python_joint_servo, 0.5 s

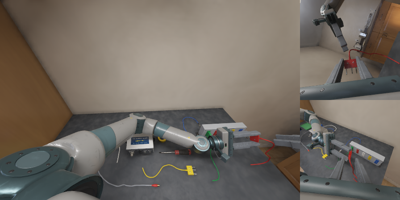R joints 49 63 -33 103 -73 75 -29, 607 -316 292, 25 69 -68, 88 -45 -14, 36. L joints 56 12 -88 98 -51 -28 -138, 616 -258 248, 51 -85 14, -31 -33 -89, 44. Torso joints 805. Base. Head 29 38. Camera 132 39 694, 69 39 -61, 48 -87 0
right.servo_j([0.853, 1.105, -0.580, 1.802, -1.281, 1.305, -0.508])
right.gripper.move(0.036)
left.servo_j([0.983, 0.208, -1.531, 1.708, -0.895, -0.486, -2.406])
left.gripper.move(0.044)
torso.move(0.805)
base.move(0.000, 0.000, 0.000)
head.move(0.506, 0.655)

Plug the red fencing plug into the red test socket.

right.servo_j([0.844, 1.080, -0.593, 1.801, -1.301, 1.286, -0.500])
left.servo_j([0.983, 0.208, -1.531, 1.708, -0.897, -0.486, -2.405])
left.gripper.move(0.034)
